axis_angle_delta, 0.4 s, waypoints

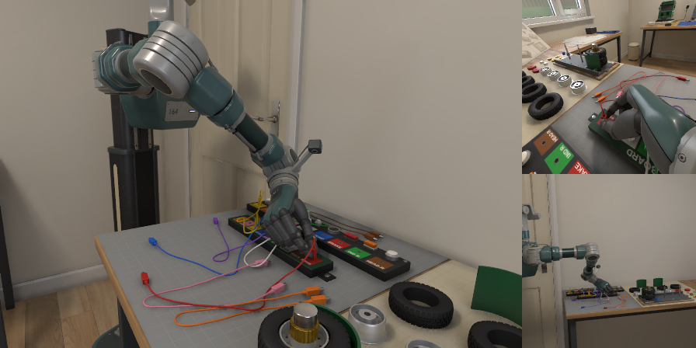R 608 -185 34, 68 -13 -72, -10 -99 8, 0, tips 18 40 124, 16 58 126, 6 45 63, -10 44 55, -22 42 51. Base. Camera 810 -708 293, -50 84 -21, 86 52 3

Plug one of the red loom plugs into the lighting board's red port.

position: 0.0 0.0 -0.2; rotation: 0.52 0.75 0.40 0.7; thumb: 0.1 3.1 -1.6; index: 0.7 -3.5 -1.8; ring: 0.0 -0.1 0.0; little: 0.1 0.0 0.0
base: 0.0 0.0 0.0
